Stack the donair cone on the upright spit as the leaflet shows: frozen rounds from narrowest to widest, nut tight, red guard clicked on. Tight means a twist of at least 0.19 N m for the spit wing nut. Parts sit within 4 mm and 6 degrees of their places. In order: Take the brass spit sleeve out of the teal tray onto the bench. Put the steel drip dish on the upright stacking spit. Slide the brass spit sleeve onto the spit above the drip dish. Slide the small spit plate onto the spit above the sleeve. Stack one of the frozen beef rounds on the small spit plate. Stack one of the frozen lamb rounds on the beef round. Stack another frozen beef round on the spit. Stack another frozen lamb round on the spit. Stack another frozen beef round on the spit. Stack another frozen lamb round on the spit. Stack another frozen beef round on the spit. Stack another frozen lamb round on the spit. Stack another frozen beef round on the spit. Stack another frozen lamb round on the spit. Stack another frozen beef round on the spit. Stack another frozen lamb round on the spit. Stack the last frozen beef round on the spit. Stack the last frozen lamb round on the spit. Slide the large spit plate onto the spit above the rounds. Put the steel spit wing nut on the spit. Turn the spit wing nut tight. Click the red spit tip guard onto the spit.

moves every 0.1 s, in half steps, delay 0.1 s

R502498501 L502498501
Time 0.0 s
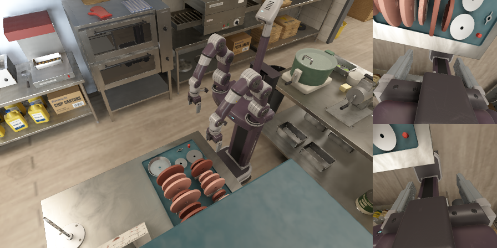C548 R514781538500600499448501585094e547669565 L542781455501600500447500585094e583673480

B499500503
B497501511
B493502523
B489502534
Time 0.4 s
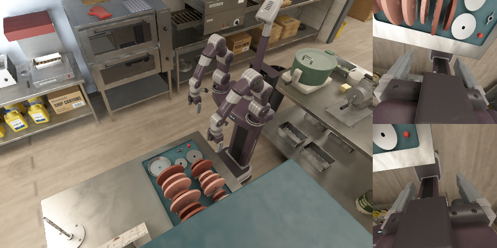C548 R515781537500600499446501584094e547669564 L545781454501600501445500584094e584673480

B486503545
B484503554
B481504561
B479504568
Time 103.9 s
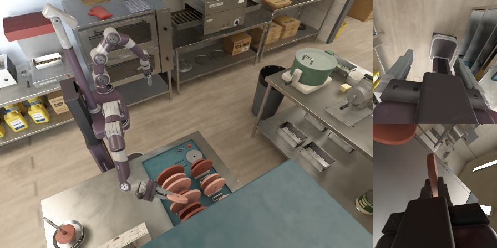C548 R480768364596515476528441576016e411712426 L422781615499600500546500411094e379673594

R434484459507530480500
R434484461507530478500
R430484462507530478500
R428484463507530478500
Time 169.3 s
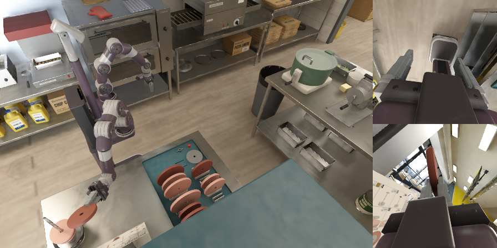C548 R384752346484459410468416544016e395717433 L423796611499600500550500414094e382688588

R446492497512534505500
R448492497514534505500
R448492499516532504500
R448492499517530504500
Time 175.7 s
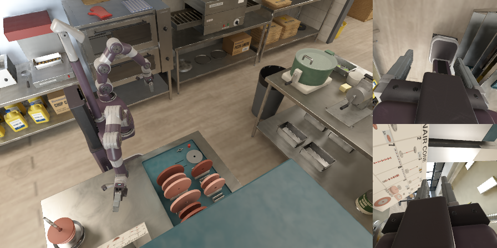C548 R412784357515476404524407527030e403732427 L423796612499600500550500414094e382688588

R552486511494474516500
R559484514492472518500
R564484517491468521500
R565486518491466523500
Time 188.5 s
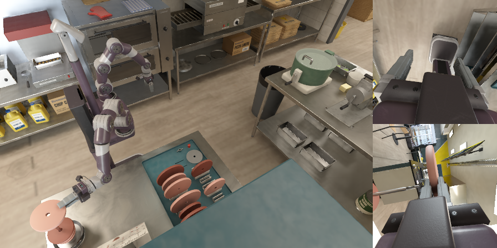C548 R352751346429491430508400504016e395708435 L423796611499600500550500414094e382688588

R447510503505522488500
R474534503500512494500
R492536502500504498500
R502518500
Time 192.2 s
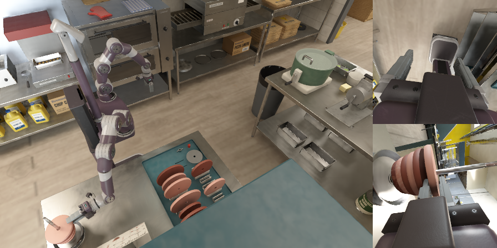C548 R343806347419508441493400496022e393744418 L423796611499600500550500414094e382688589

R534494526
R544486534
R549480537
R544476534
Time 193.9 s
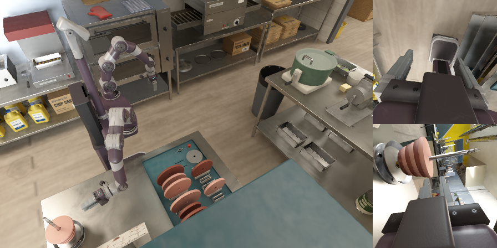C548 R360801366418508444493400496022e408736431 L433796619499600500548500412094e394688599

B544515484
B549517482
B554518480
B558519479
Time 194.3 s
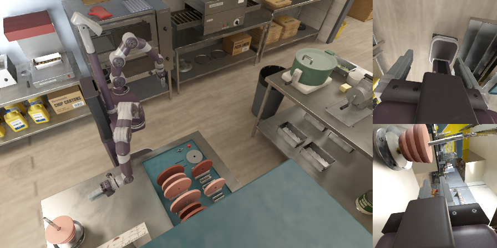C548 R365801380415508448492400497022e415736441 L449796629499600500544500410094e407688609

B561520478
B563521476
B566522476
B567523476
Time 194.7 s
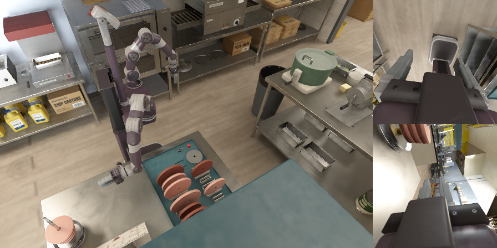C548 R374801401412508454492400497022e428736458 L476796643499600500538500407094e432688626

B568523475
B568522474
B568522475
B567522476
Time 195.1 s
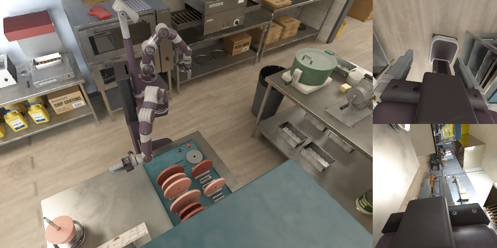C548 R388801426408508461492400498022e449736481 L510796659499600500530500404094e468688648

B565522476
B563521477
B560520478
B557519479
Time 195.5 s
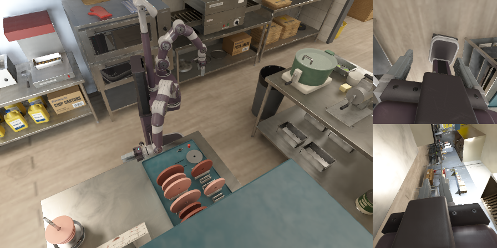C548 R401801447406508468492400499022e465736497 L539796671499600500523500403094e497688662

B553518480
B549516482
B543515484
B538513486
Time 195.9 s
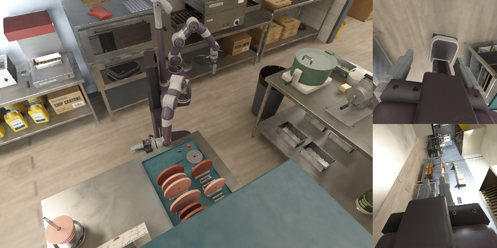C548 R413801462404508474492400499022e479736508 L564796678499600500517500401094e520688671

B533511488
B527509490
B520507492
B514505495
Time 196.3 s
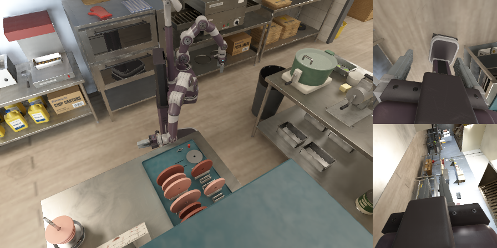C548 R420801471403508477492400499022e487736514 L579796681499600500513500401094e533688676

B508503497
B504501497
B508499492
B517496482
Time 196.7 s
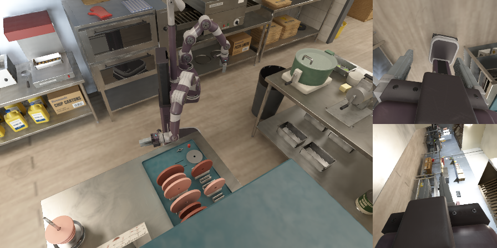C548 R421801474403508478492400499022e489736515 L582796681499600500512500401094e537688676

B527494470
B536493461
B544491452
B551489444
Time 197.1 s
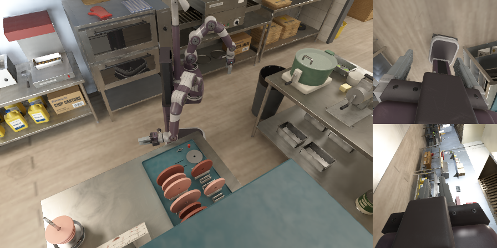C548 R420801478401508486492400500022e491736514 L597796673499600500504500400094e551688671

B557488438
B561486434
B564485430
B566485428
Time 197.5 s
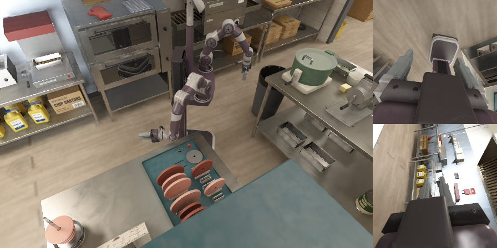C548 R419801491400508505492400502022e495736513 L629796649499600500486500401094e583688656

B566485428
B564485430
B561486433
B557487437
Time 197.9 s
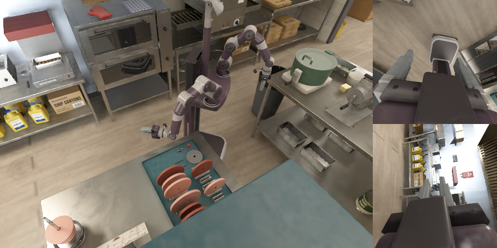C548 R422801505404508526493400503022e500736510 L661796614499600500464500407094e617688631

B552489443
B545491451
B537492460
B528494469
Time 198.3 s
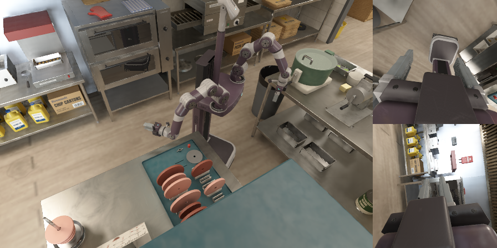C548 R426801516410508544494400504022e504736506 L682796577499600501447500415094e643688601

B519497479
B509499490
hold
hold
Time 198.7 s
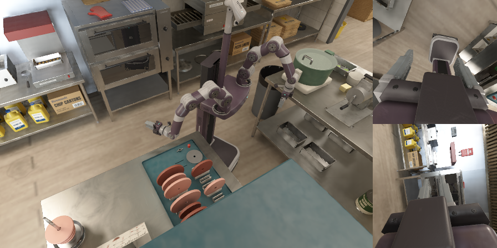C548 R427801519413508549494400505022e505736506 L686796567499600501443500418094e647688595

hold
hold
hold
hold
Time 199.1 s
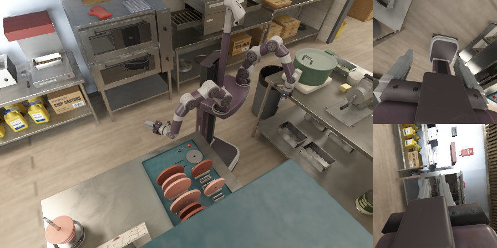C548 R427801520413508549494400505022e505736506 L685796567499600501443500418094e647688595

hold
R512482474492496502508
R524464442484492502500
R534454423480492501500
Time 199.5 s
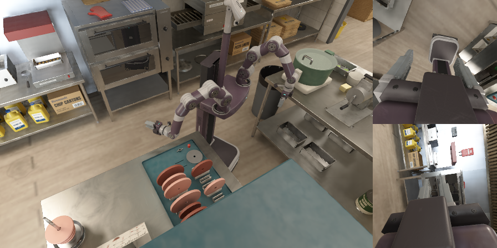C548 R428799515412509546494401509030e508732503 L685796568499600501443500418094e647688595

R538450416478490502500
R540452413476490502500
R542454413476490502500
R544458412475490500500
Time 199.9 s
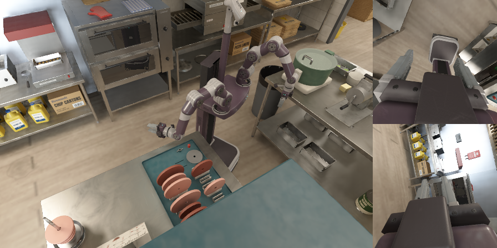C548 R436790500409515539494403523030e516723499 L686796567499600501443500418094e647688595

R545460412475490498500
R549466411475490498500
R551470410475490498500
R553474410474488496500
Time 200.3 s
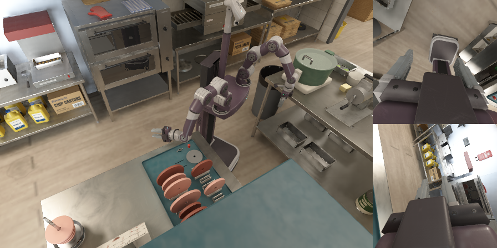C548 R447782478406522527491410542030e529713493 L686796567499600501443500418094e647688595

R556476411474488494500
R558482413473490492500
R561486414473490492500
R558490421475492492500
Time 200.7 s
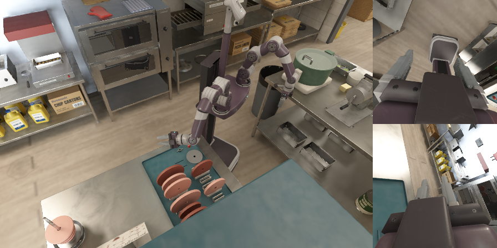C548 R460778458406530514483420558030e538709489 L686796567499600501443500418094e647688595

R554492428477492491500
R554496430479492491500
R557500432479492491500
R564504426477492489500
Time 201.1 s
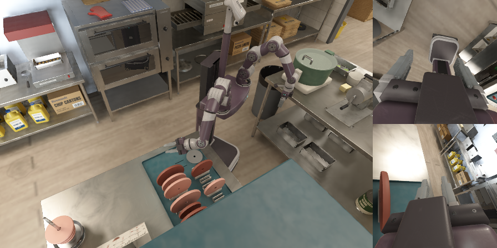C548 R470777444407537505476430567030e543708487 L686796567499600501443500418094e647688595

R569508422476492488500
R573512423476494486500
R576516425476494486500
R576520427476494486500
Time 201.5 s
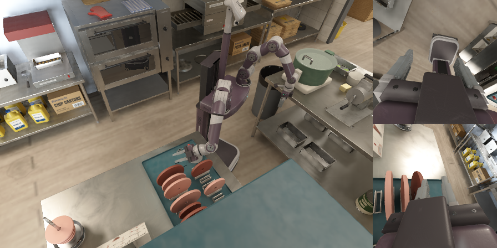C548 R485779427411545493467446577030e550710482 L686796567499600501443500418094e647688595

R577524429475494484500
R578528433477494483500
R580530434479494483500
R581536436479494481500
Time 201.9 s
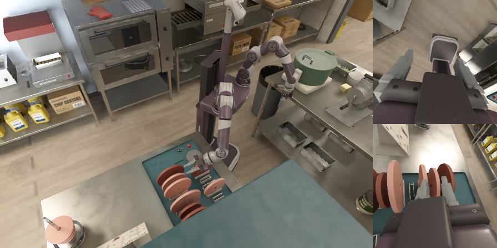C548 R502784411417552481459464584030e557714477 L686796567499600501443500418094e647688595

R579538438479496481500e530540480 Le500498500
R580540440479496481500
R581544444479496481500
R577546445480496480500
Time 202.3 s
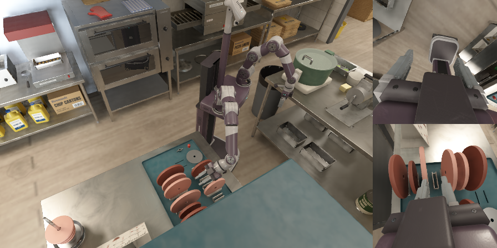C548 R522794395426560469452486587030e565724471 L686796567499600501443500418094e647687595

R565548448483496482500
R527546460489498488500
R489538472
R482522486
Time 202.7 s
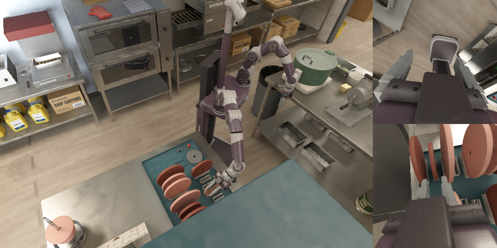C548 R532804385433564463451499587030e567735466 L686796567499600501443500418094e647687595

R491506498498498499500
hold
hold
hold
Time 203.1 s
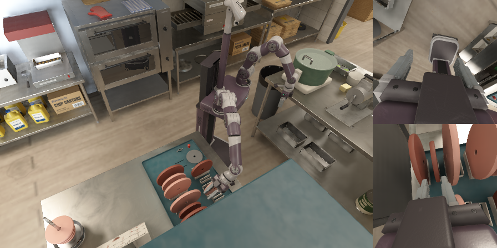C548 R530806384434564462450500587030e567735466 L686796567499600501443500418094e647687595

hold
R497498503
R497498505
hold
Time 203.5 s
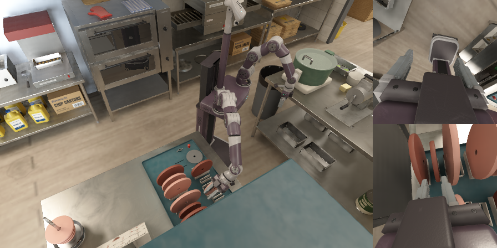C548 R530806384434564462450500587030e567735466 L686796567499600501443500418094e647687595

hold
hold
R478518493
R457540484
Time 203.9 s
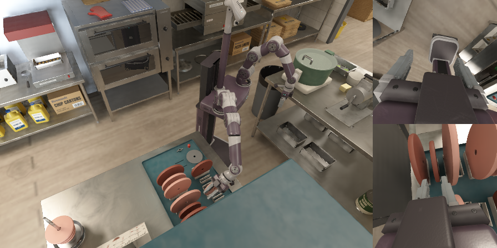C548 R528808383434564462450500587030e566737465 L686796567499600501443500418094e647687595

R447550479
R448548474
R455542478
R465530484
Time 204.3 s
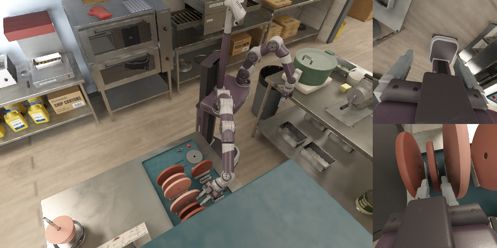C548 R518819377434565462450500587030e560751461 L686796567499600501443500418094e647687595

R480514493
hold
hold
hold
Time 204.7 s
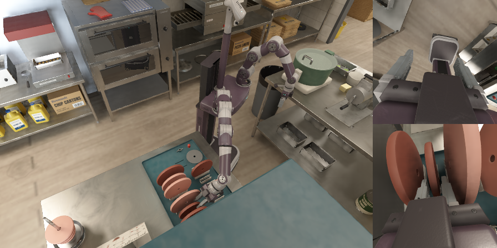C548 R515821376434564462450500587030e558754461 L686796567499600501443500418094e647687595

hold
R500498502500500500470
hold
R499498502
hold
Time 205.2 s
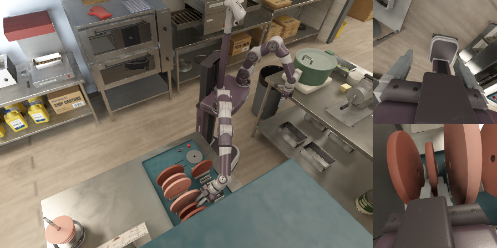C548 R515821376434564462450500587016e558755461 L686796567499600501443500418094e647687595

R499492502
R499466502
R498432500
R500410502
R501398504
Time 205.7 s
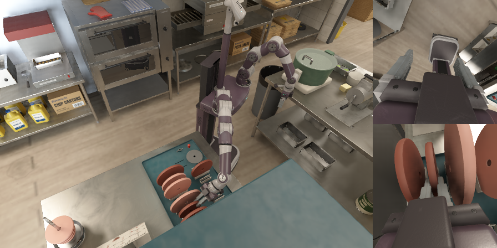C548 R515812376434565462450500587016e558745461 L686796567499600501443500418094e647687595

R501394504
R499396502
R498398500499502502500
R498396500
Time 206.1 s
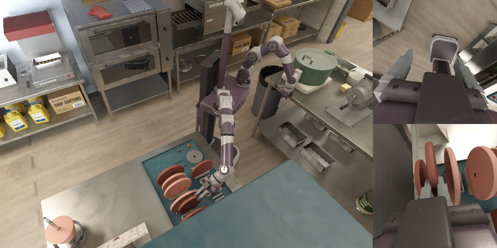C548 R515791376434565462450500587016e558731464 L686796567499600501443500418094e647687595

R500396502
R500396502
R498398500
R498404500
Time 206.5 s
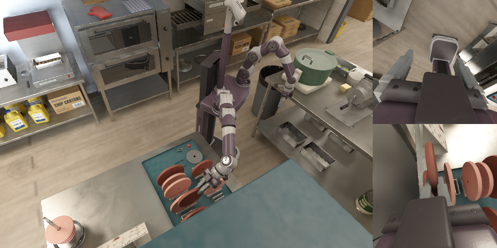C548 R515769376434564462450500587016e559723466 L686796567499600501443500418094e647687595

R499420502
R499440502
R499464502
hold
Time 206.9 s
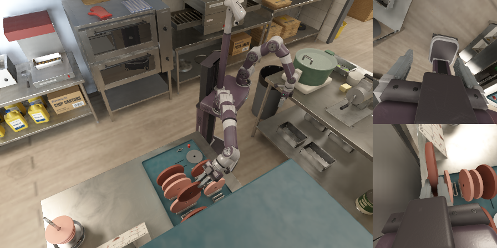C548 R515755376434564462450500587016e559721466 L686796567499600501443500418094e647687595

hold
hold
hold
hold
R501494506
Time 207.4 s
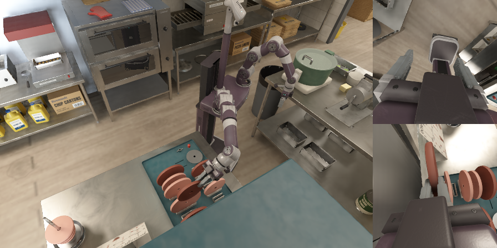C548 R515754376433564462450500587016e559721466 L686796567499600501443500418094e647687595

hold
hold
R499494504
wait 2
B498500500
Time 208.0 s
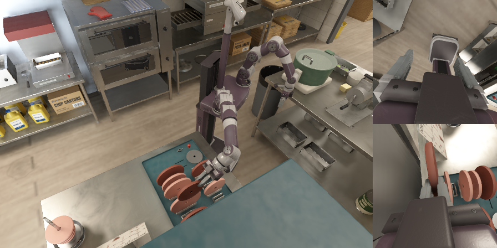C548 R515754376434564462450500587016e559720467 L686796567499600501443500418094e647687595

B491500501
B481501501
B471502502
B462502502
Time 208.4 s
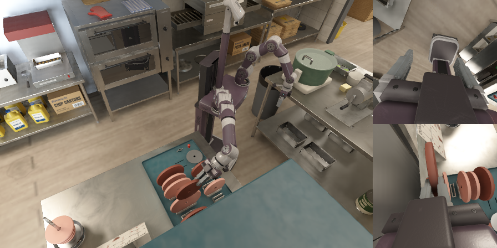C548 R511754380433564462450500587016e553720472 L680796572499600501443500418094e641687600

B454502503
B447502503
B441503504
B437503504
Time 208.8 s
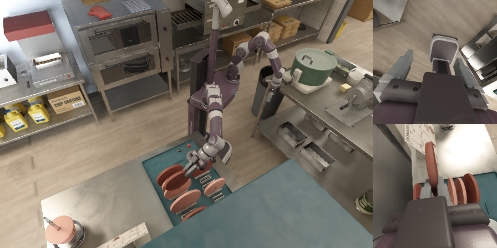C548 R494754393434564461449500586016e536720485 L662796587499600501444500417094e623687614

B434503504
B433503504
B433503504
B434503504
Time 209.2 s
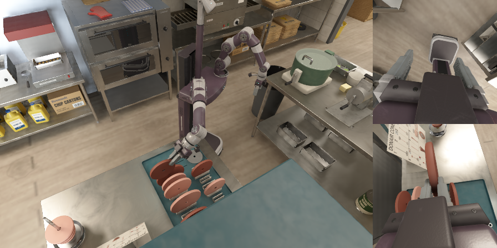C548 R473754410435564460448500585016e514720502 L638796606499600501445500416094e600687632

B438503504
B443503504
B448502503
B455502503
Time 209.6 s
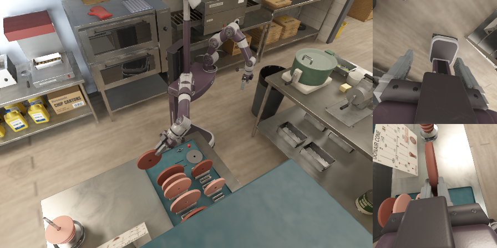C548 R456754423435564459447500585016e499720514 L620796621499600501446500416094e583688645

B464502502
B473501501
B483501501
B493500501
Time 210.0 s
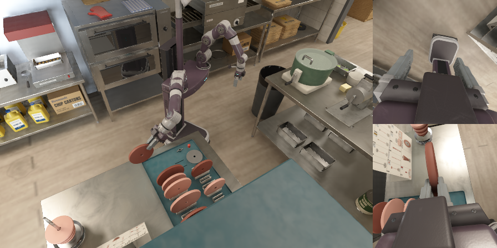C548 R445754432435564459447500585016e486720523 L608796630500600500446500416094e570688655

B497496500
B496489501
B493481501
B489473501
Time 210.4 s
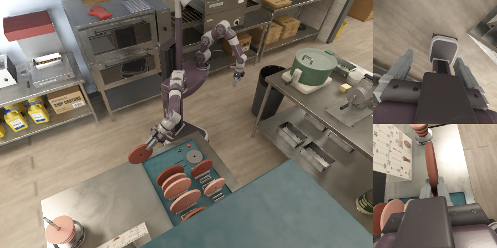C548 R444754430435564459446500584016e483721523 L606796628499600501447500415094e566688655

B486465502
B483458503
B481452503
B479447502
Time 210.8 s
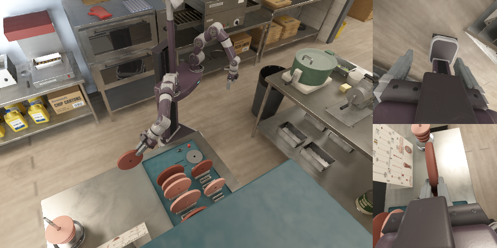C548 R430754419436564458446500584016e471720514 L591796619499600500447500415094e553687646

B477442503
B476439503
B475437503
B474436503
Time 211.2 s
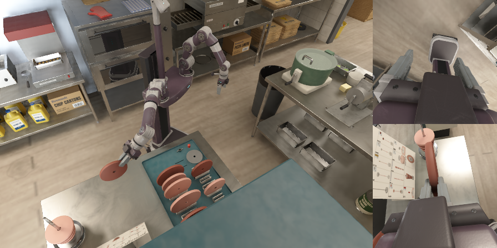C548 R410754402436564458445500584016e451721497 L569796603499600501448500415094e532687630

B474436504
R501494504 B475437504
B476439503
B477443503
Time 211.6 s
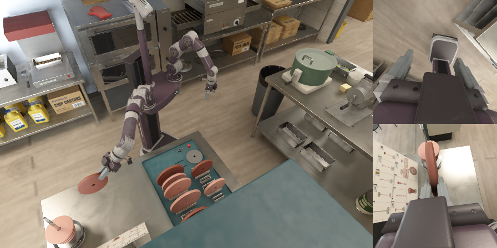C548 R385754381436564457444500583016e422720475 L542796584499600501449500414094e502688609

B479447503
B481453502
B484459502
B486466502
